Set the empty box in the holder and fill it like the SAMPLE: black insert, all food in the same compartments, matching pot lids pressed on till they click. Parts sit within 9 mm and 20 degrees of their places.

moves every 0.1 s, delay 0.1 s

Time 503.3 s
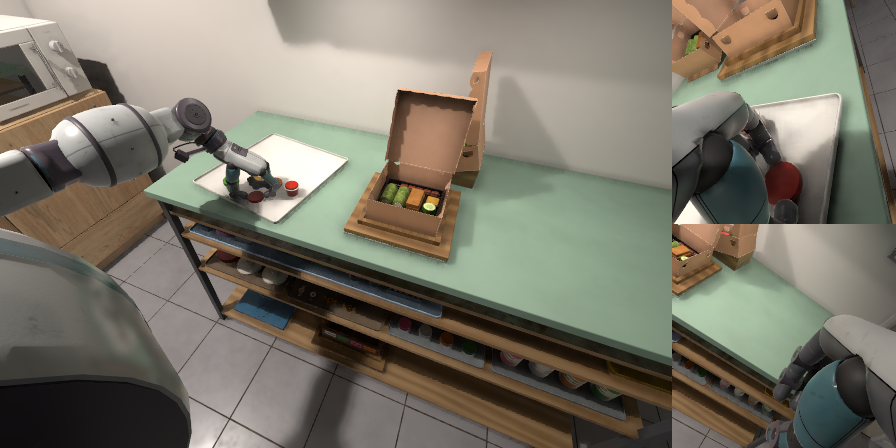C543 R605564254500600500537500593023t521536653i530580654m506579654e624528119 L439637417502600500400502496024t523473633i525412636m509446593e354571326 E544544

Lt501498499i500503498m500501496
hold
Lt500497499i500504499m500500496
Lm500500496
Lm500500496
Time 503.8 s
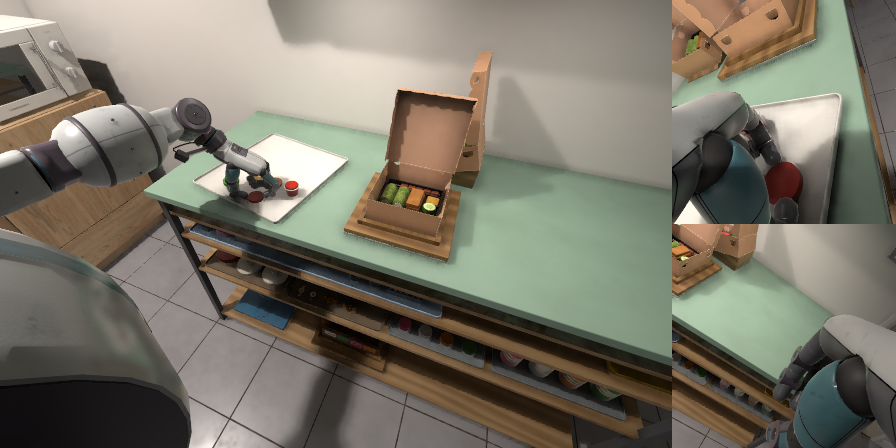C543 R605564254500600500537500593023t521536653i530580654m506579654e624528119 L439637417502600500400502496022t524472633i525413635m509446588e354571326 E544544

Lm500500496
L500495500m500500496
L500485500
L504475503498500500500t500497500m500499498
L512468507495500500500
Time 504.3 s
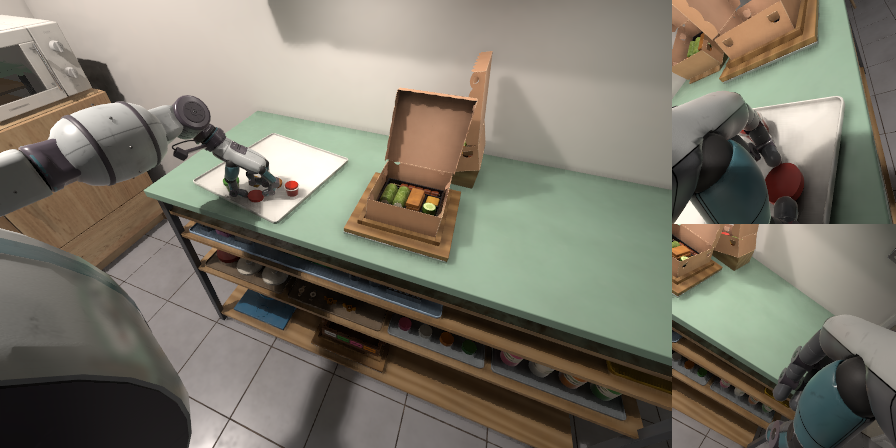C543 R605564254500600500537500593023t521536653i530580654m506579654e624528119 L439633417502600500400502496021t524471633i525413635m509446582e355570326 E544544

L518471511494501500500
L519484512494501500500
L518496511494500500500e515459526
L517500510494500500500
L515499510494500500500
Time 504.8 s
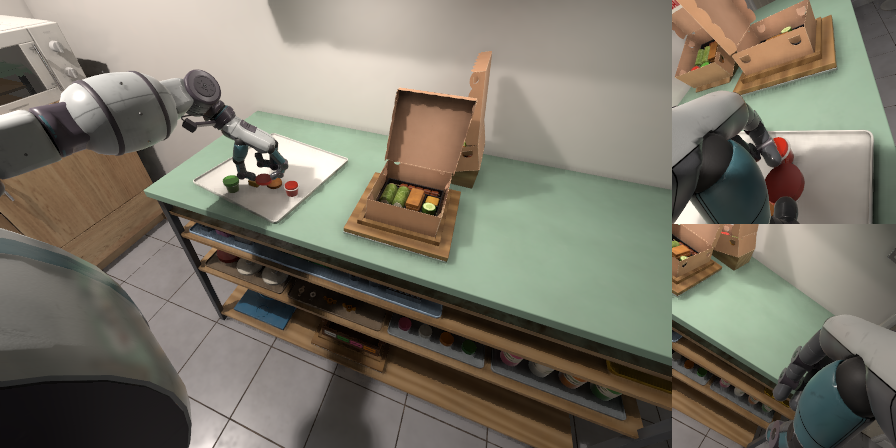C543 R605564254500600500537500593023t521536653i530580654m506579654e624528119 L447624422502599490400502496021t524471633i525413635m509445582e362551339 E544544

L514499511494500499500
L515498512495499499500e535444528
L516500512495499500500e535464524
L517501511495500500500
L517500511495500499500
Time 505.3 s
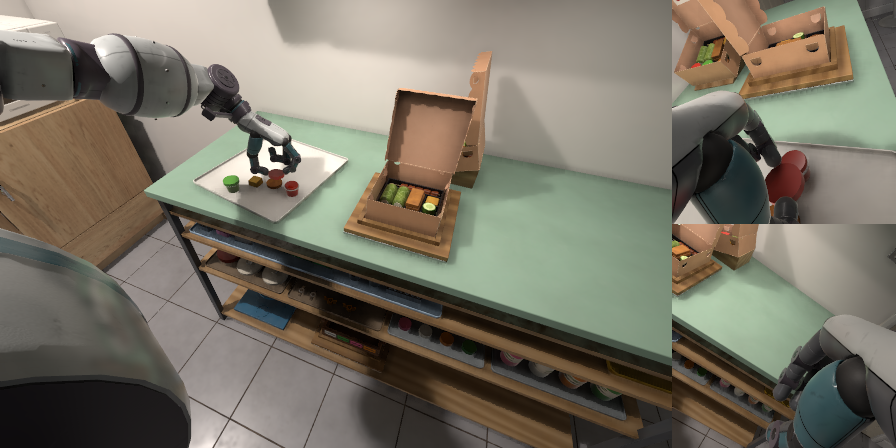C543 R605564254500600500537500593023t521536653i530580654m506579654e624528119 L455624427502598479400502496021t524471633i525413635m509445582e379526353 E544544

L517499510495500499500
L516499509495500499500e523502514
L511500506
L504501503
hold
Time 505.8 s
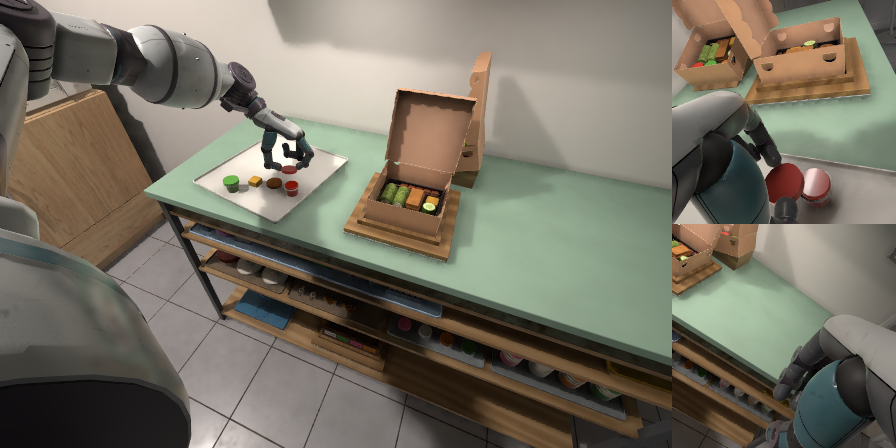C543 R605564254500600500537500593023t521536653i530580654m506579654e624528118 L462624430503596472400502496021t524471633i525413635m509445582e389525359 E544544

hold
hold
L501504491e490507496
L502507483e483512493
L501509482e482512491
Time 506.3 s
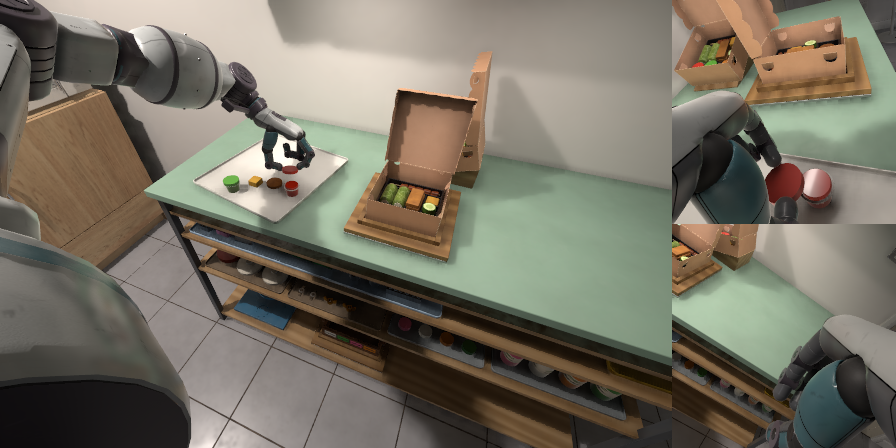C543 R605564254500600500537500593023t521536653i530580654m506579654e624528118 L463625429503596472400502496021t524471633i525413635m509445582e385528357 E544544

L501507487500500500500
L501508492
L501508496
L500506497
L500502496
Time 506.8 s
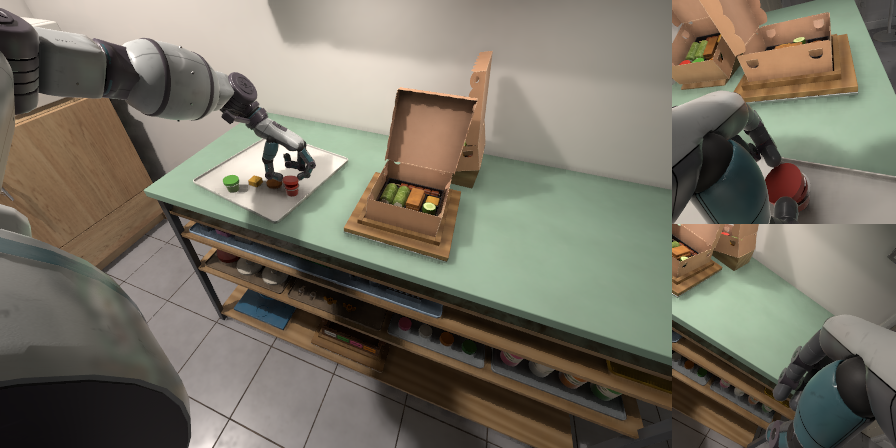C543 R605564254500600500537500593023t521536653i530580654m506579654e624528119 L463628424503596472400502496021t524471633i525413635m509445582e383529356 E544544

L500500495501500500500
L500500496503500500500
L499502497508500501500
L500502497512500501500
L499502496515499501500
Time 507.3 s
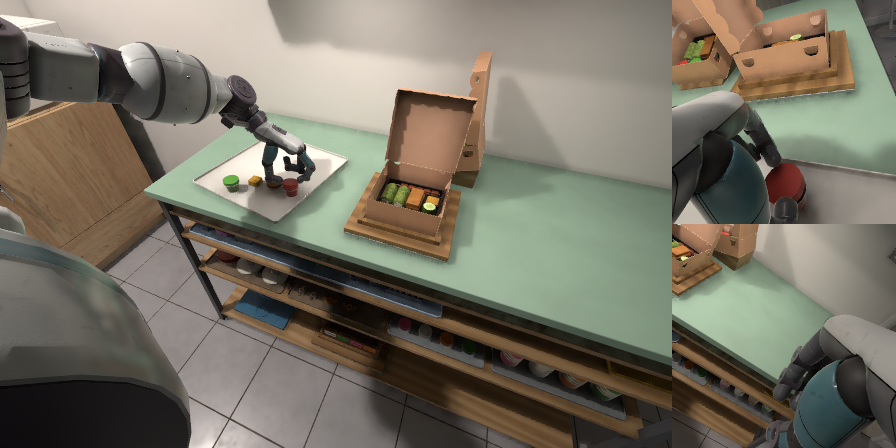C543 R605564254500600500537500593023t521536653i530580654m506579654e624528118 L463629422502598479400501496021t524471633i525413635m509445582e376532352 E544544

L500501497514500500500
L500502497512500500500
L501502499508500500500t499498499i500502500m500499499
L500502500504500500500t500499500i500501500m500500499
L500502500t500501500i500499500m500501500
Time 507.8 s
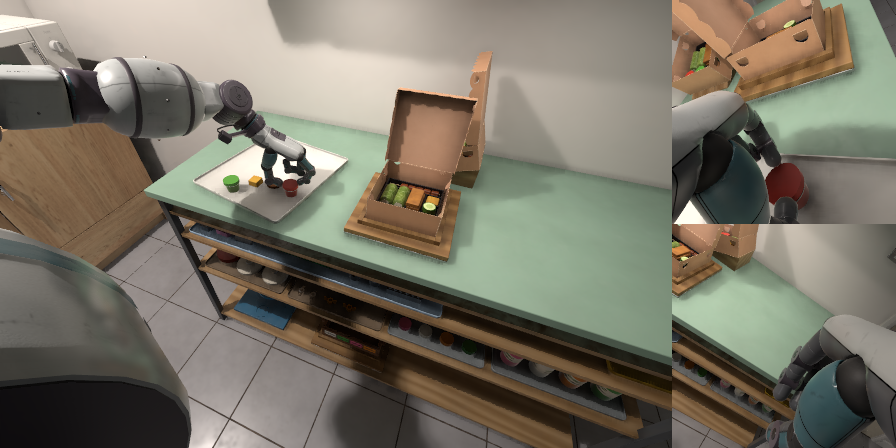C543 R605564254500600500537500593023t521536653i530580654m506579654e624528119 L463629422502600499400502496022t524471633i525413635m509445581e367540345 E544544

Lm500501501
Lt500501500i500499500
Lt501502500i500498500
Lt500504500i499496500
Lt500506502i499494502m500500503
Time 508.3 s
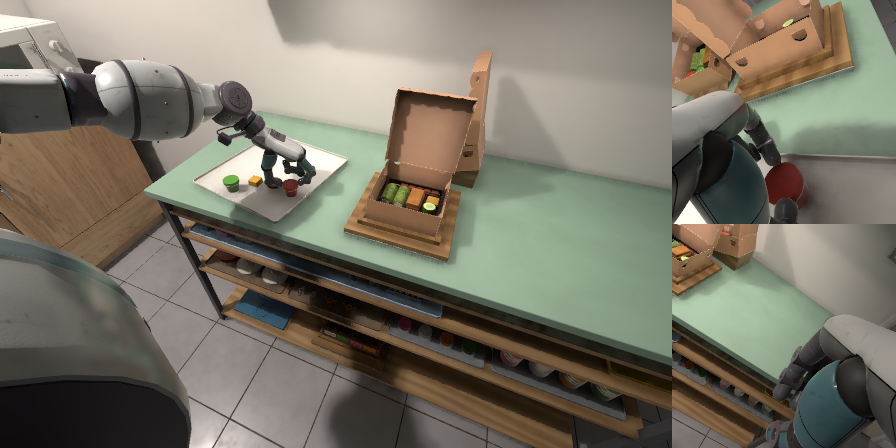C543 R605564254500600500537500593023t521536653i530580654m506579654e624528119 L463630422502600499400502497024t524473633i525411635m509446582e367540345 E544544

Lt499504502i499496502m500500507
Lt500501501m500500508
Lm500500507
hold
hold
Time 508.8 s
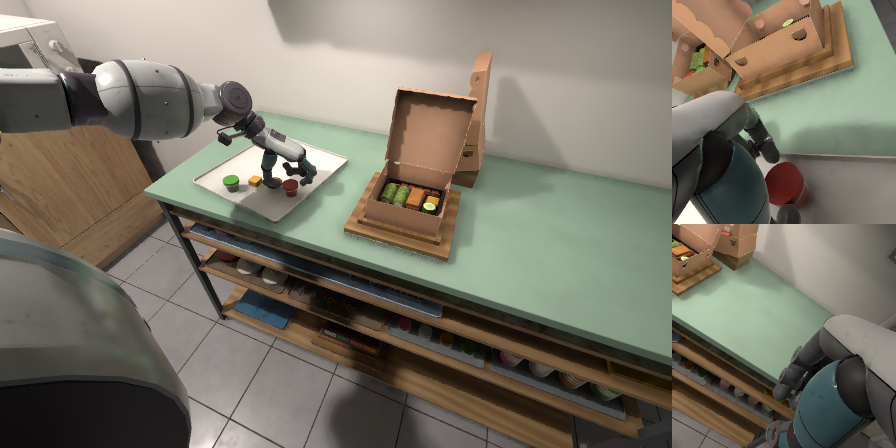C543 R605564254500600500537500593023t521536653i530580654m506579654e624528119 L463630422502600499400502497031t524477635i524406636m509446591e367540345 E544544

L500491500m500499501
L500482500
L500473500
L499471499
L500475499
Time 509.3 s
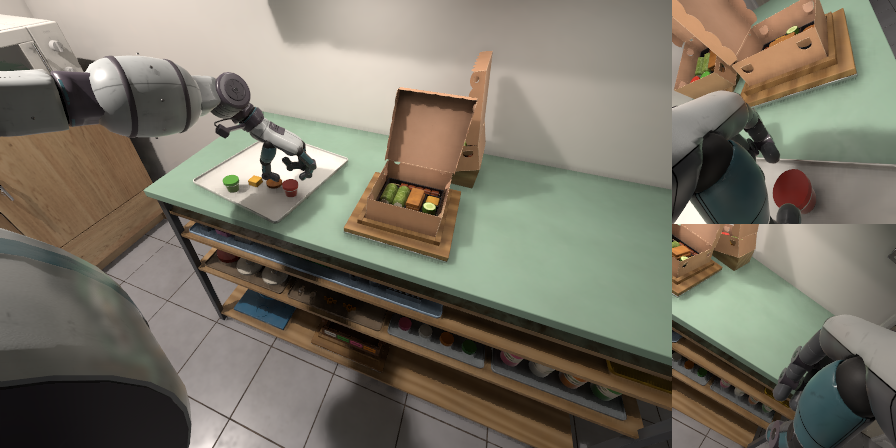C543 R605564254500600500537500593023t521536653i530580654m506579654e624528119 L463622422502600500400502496031t524477635i524406636m509445593e364544342 E544544

L500482500
L500491500
hold
hold
hold
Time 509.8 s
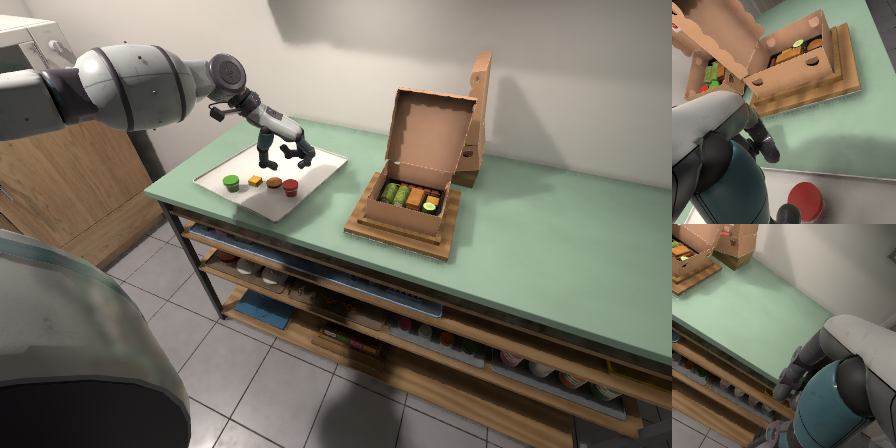C543 R605564254500600500537500593023t521536653i530580654m506579654e624528119 L463616422502600499400502496031t524477635i524406636m509445593e364545342 E544544

Lt500501501i500499502
Lt500506509i498492511
Lt499518517i497478517
Lt499529515i498471512
Lt501527507i500478504
Lt499517500i501491500
